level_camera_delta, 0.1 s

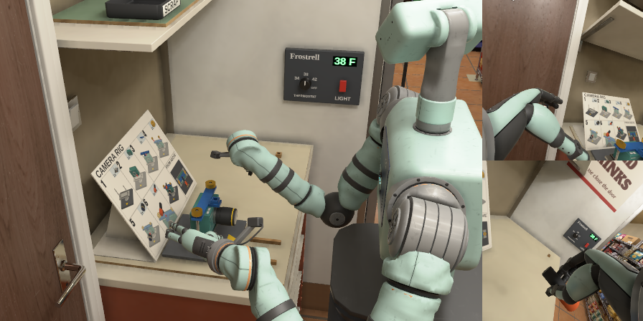R 18 736 1333, -1 93 36, 32 -34 89, 14, tips 14 25 104, 18 51 105, 3 50 105. L -98 658 903, -9 45 89, 97 25 -2, 81, tips 13 10 103, 18 -89 104, 3 -89 105. Base. Camera 952, 0 48 88, 100 1 0

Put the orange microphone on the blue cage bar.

R454495463493493491486t502531486i499482492m501488494 L500500500500500500500 B500500500
